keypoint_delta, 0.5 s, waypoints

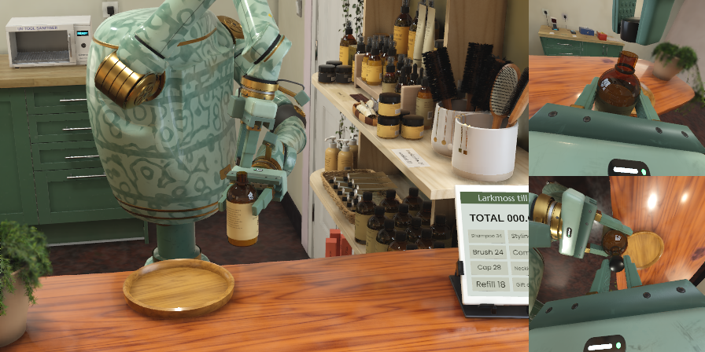R -40 482 1428, -21 97 -9, 32 -1 -95, 24. L -48 572 1414, -34 13 -93, -94 1 34, 58. Camera 698, 0 34 94, 100 0 0

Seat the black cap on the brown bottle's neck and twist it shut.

R502510502508500477492501523 L500500500510499497491499504
